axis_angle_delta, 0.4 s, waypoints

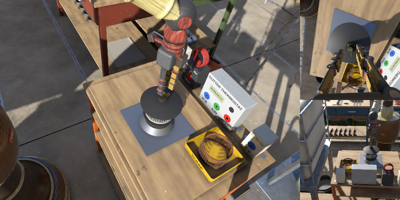R 760 -11 1003, 2 0 -100, 79 61 1, 36. Camera 527 -495 1580, 22 59 -78, 97 -24 10

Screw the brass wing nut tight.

position: -1.3 0.0 4.3; rotation: -0.03 -1.00 0.00 10.1; gripper: 7.7
